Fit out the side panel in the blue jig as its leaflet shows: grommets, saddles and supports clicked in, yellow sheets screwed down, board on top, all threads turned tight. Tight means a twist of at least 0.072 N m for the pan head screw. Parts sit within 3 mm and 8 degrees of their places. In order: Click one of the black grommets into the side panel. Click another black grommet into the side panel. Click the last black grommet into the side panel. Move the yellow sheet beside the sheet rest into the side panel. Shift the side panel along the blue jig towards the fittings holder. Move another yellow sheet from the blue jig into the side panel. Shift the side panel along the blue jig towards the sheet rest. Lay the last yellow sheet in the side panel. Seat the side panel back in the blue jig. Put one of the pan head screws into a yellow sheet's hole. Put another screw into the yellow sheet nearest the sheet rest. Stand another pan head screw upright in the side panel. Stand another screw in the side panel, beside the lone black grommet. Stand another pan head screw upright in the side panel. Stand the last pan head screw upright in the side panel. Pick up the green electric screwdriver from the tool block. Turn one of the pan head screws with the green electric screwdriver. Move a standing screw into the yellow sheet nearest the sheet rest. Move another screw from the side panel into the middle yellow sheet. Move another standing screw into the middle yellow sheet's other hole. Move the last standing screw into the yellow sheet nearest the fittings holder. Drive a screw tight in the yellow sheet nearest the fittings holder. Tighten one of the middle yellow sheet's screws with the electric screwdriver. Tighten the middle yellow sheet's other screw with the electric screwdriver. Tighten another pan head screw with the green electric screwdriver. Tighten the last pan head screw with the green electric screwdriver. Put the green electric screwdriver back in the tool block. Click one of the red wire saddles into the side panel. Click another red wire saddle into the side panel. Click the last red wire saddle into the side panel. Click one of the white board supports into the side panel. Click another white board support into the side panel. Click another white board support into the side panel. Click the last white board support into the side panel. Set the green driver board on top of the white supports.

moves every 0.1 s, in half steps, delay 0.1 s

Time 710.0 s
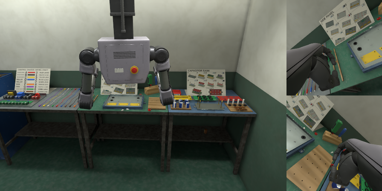C524 R537651646500600500491500600006t515532608i522562610m505543575r489540566l473537560e545643551 L383651630500600500510500400006t516469608i522439609m505457574r489460566l473462560e400643538

B500525526
B500516516
B500507507
hold
hold
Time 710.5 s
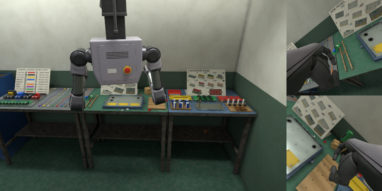C524 R519651649500600500484500599006t515532608i522562610m505543575r489540566l473537560e531643556 L367651623500600500517500401006t516469608i522439609m505457574r489460566l473462560e387643531

hold
hold
hold
hold
R491530512489510501500t500496500i500503500
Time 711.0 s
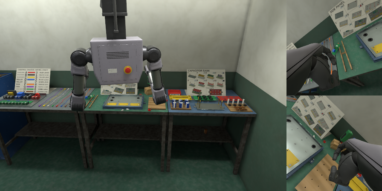C524 R520651649500600500484500599006t515532608i522562610m505543575r489540566l473537560e531643556 L368651623500600500517500401006t516469608i522439609m505457574r489460566l473462560e388643531

R480560522479520503500t500493500i501507500
R472570528475524502500
R473570526473524501500
R475570524473522501500i500501500
R475570524475522502500
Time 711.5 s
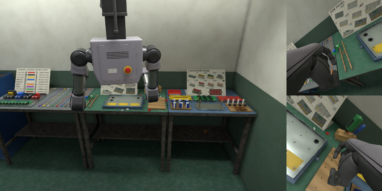C524 R514667654496598480502521598016t515525608i523569610m505543575r489540566l473537560e518643563 L368651623500600500517500401006t516469608i522439609m505457574r489460566l473462560e388643531

R474570526475524500500
R476570527475524500500
R477570525477524502500
R477568523477522502500
R483564516484516500500
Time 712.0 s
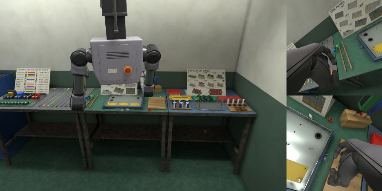C524 R507687660487590458523544587016t515525608i523569610m505543575r489540566l473537560e510638577 L368651623500600500517500401006t516469608i522439609m505457574r489460566l473462560e388643531

R491554512492510500500
R497532503
hold
R500500500500500500500
hold
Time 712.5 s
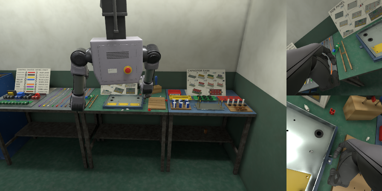C524 R505696662484587453528550582016t515525608i523569610m505543575r489540566l473537560e508634584 L368651623500600500517500401006t516469608i522439609m505457574r489460566l473462560e388643531

hold
hold
hold
R502500499
hold
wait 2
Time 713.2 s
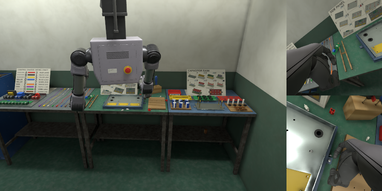C524 R506696662484587453528550582016t515525608i523569610m505543575r489540566l473537560e508634584 L368651623500600500517500401006t516469608i522439609m505457574r489460566l473462560e388643531

R495512503
R491524504
R491526504
R496524501
R498518499
